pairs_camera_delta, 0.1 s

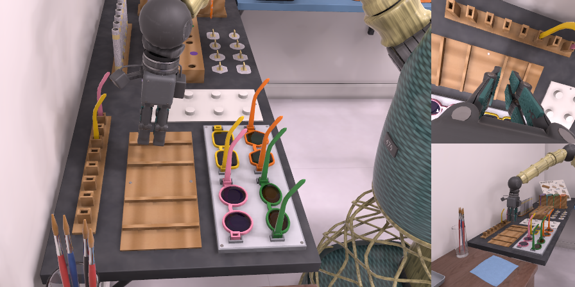R -125 -22 898, -18 78 60, -9 -62 78, 20. Camera 640, 6 -78 -63

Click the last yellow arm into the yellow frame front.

position x=-37 y=-22 z=+28 rotation rx=+0.1 ry=-0.1 rz=+0.2
